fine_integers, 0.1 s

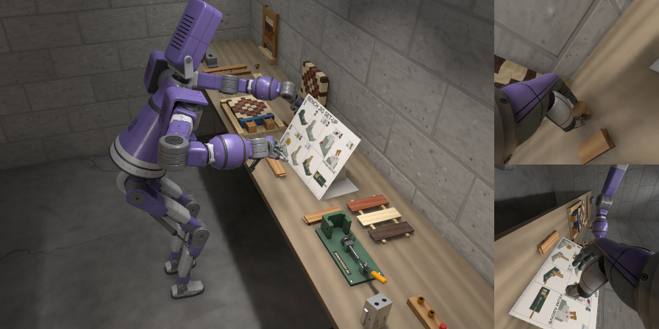R 390 -369 1026, 79 0 -61, -1 100 0, 43, tips 15 18 125, 24 76 126, 6 76 125, -10 41 66. L 716 116 867, 1 31 -95, -100 3 0, 13, tips 15 -26 124, 16 -64 126, 6 -44 69, -10 -40 61. Base. Camera -183 -1583 1966, 27 76 -59, 94 -33 0
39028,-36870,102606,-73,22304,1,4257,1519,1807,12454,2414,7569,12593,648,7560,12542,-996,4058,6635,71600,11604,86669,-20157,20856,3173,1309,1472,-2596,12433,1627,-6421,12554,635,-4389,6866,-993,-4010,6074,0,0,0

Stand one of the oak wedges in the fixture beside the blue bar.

39003,-36856,102623,-74,22303,-6,4267,1516,1744,12453,2411,7572,12591,645,7562,12538,-997,4057,6600,70486,11830,90941,-20620,21177,2691,33,1827,-5946,11134,2104,-3106,11032,635,-4389,6566,-993,-4111,5774,5,8,0
